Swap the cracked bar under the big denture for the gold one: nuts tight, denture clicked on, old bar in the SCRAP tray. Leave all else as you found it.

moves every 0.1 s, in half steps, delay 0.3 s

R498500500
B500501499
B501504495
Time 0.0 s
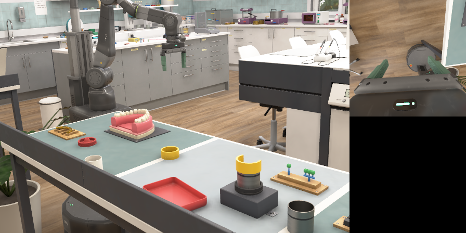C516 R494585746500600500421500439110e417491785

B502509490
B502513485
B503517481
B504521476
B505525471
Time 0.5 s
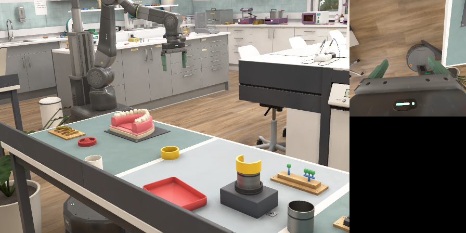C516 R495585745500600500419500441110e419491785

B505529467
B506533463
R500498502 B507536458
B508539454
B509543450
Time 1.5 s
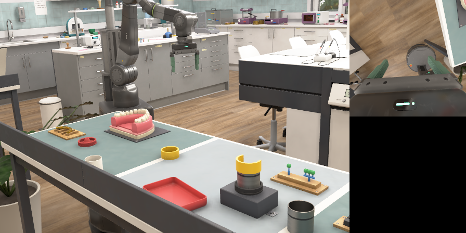C516 R508585727500600500405500468110e446491788

B513560430
B514562428
B515564425
B516566423
B516567421
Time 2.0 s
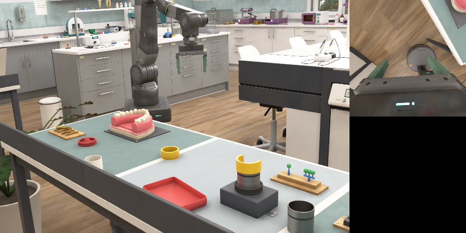C516 R515585709500600500400500493110e470491784

B516569420
B516570419
B517571418
B517571417
B517571416
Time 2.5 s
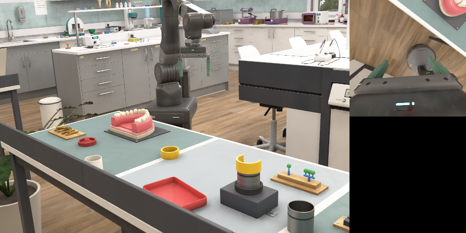C516 R516585687500600500403500523110e496491772

B517571416
B517572417
B517572417
B517571418
B517569419
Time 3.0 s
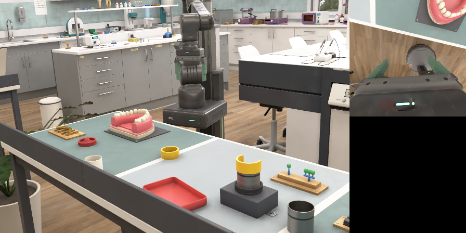C516 R510585664500600500415500553110e518491751

B517568420
B516567421
B515566423
B515564425
B514562427
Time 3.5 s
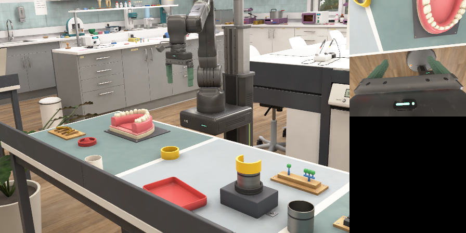C516 R498585644500600500436500577110e532491724

B514560430
B513558433
B512556436
B511553439
B511549442
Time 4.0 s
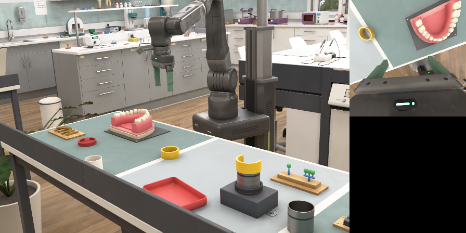C516 R482585630500600500461500592110e537491697

B510546446
B509543450
B508540454
B507536458
B506533462
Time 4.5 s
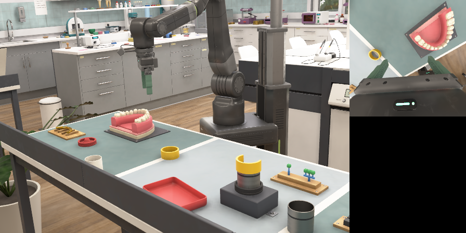C516 R466585623500600500482500598110e536491675

B506529467
B505525471
B504521476
B503517480
B502513485
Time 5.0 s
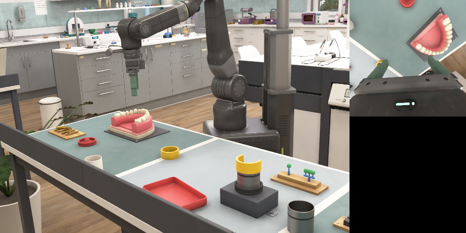C516 R455585620500600500497500600110e532491661

B501509490
B501504495
hold
hold
hold
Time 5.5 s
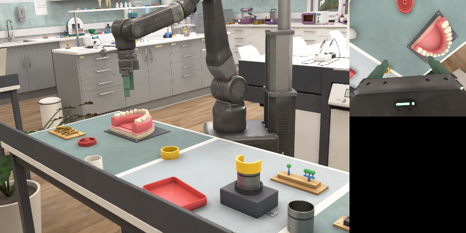C516 R451585619500600500503500600110e529491654

hold
hold
R507506522500514500460
R512516549500530500460
R519524577500548500460
R526532600500564500500
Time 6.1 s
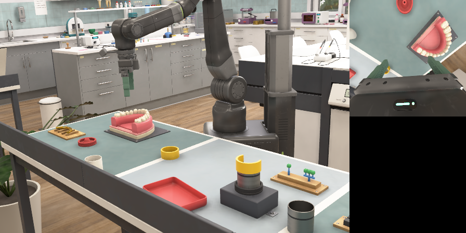C516 R451585620500600500503500600110e529491654

R528534608500570502470
R527532604500568502500
R521526580500554500500
R513518553502536499500
R508508527502518499500
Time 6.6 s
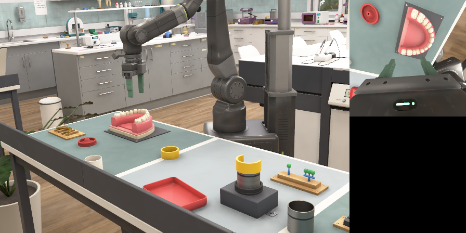C516 R456592641500600499550500586070e535490662

hold
hold
hold
R500500500
hold
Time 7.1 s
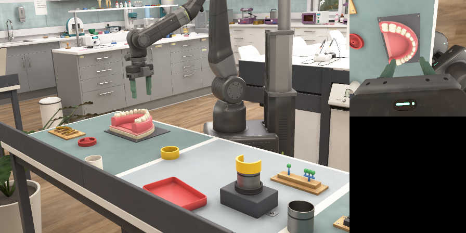C516 R459597654500600500574500567065e537489665

hold
R503520511
R505542522500500502500
R507570531
R509590535
R506588524
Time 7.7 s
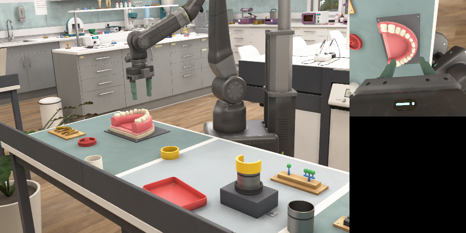C516 R459600656500600500574500568065e536489664

R504574509
R501554502
R502536500
R502516500
R502504500
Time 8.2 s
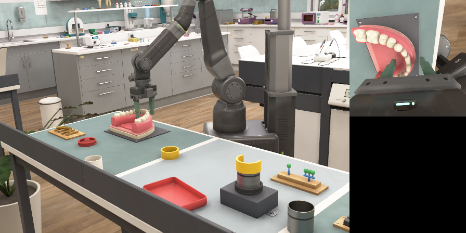C516 R461622662500600500574500568065e522492662

hold
R502498500500500500460
R500498500500500500460
R500498500500500500460
hold
R502500500500500500460
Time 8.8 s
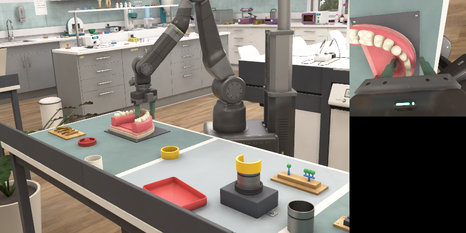C516 R461625662500600500574500568065e518494661

R500500500500500500490
R500500500500500500490
R500500500500498500490
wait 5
R500486498
R500468498
R501452496
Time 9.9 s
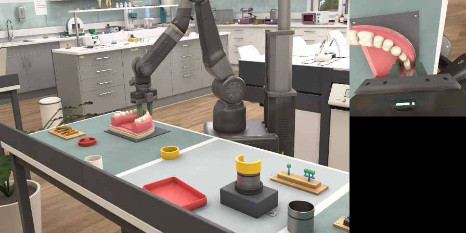C516 R461625662500600500574500567037e518494661

R500446492
R496450466
R492462436
R490478411
R487490391
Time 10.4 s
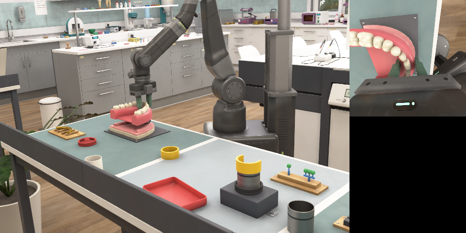C516 R460615660500600500574500568037e525492662

R486496385
R486498385
R486502385
R486506385
R488514396
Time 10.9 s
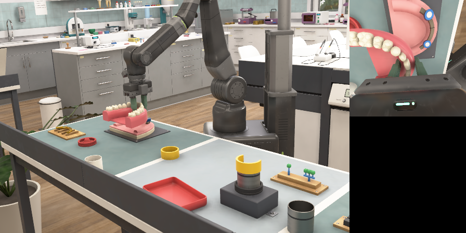C516 R458611636500600501574499568037e525492655

R489524415
R492538444
R497550472
R500558492498502501500
R500560500
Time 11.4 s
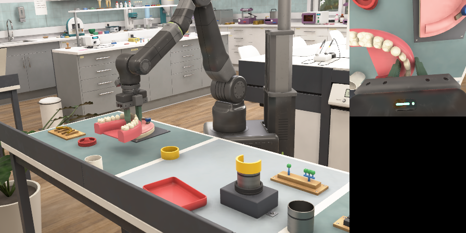C516 R454616605500600501573499568037e518498640

R501548502
R501530502
R501512502
hold
hold
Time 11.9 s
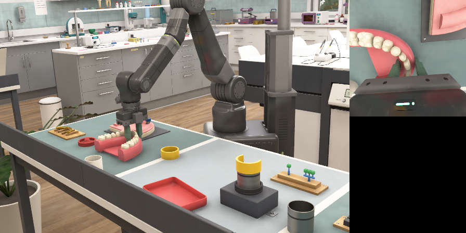C516 R454631602500600500574500567037e510504632

R501500502500500500523
hold
hold
hold
R501496502
R502480500
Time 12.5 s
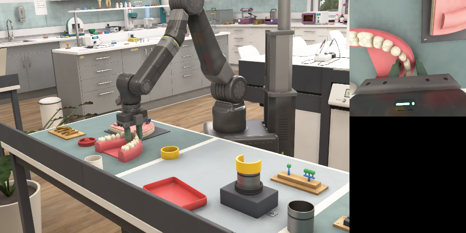C516 R454632602500600500574500567047e509504631

R502462500
R501444502
R501438504
R504448516500506500500
R509464531500514500500
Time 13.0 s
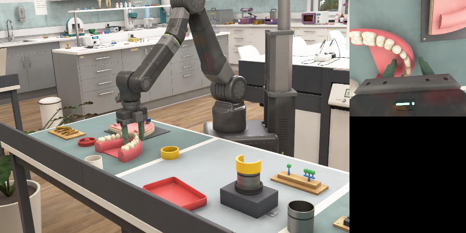C516 R454628602500600500574500567060e511503633

R514478557500524500500
R518488581500532500474
R523496597500540500500
R523498603500546500500
R524498605500548500500
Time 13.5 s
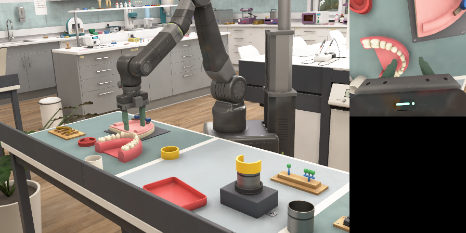C516 R455616609500600500581500559060e518497642

R525500604500548500500
R523500597502542500500
R520500584502536500500
R513504561502528500500
R509510537502518500500
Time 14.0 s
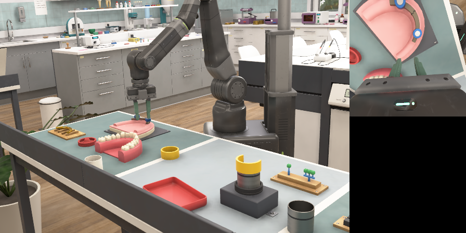C516 R461616637500600499598500520034e525492655

R504508517500508500500
hold
hold
hold
R500510500
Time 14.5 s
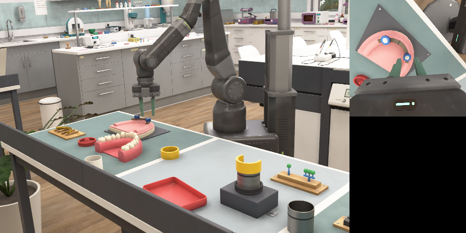C516 R464617652500600499600500497034e528491660

R500520502
R500524502
R500522502500500500466
hold
R502502500
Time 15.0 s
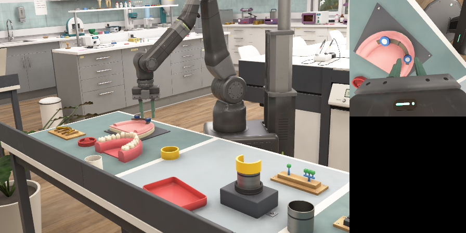C516 R464620652500600500600500497034e525492659

hold
hold
hold
R500500500500492500500
R500500500500450500500
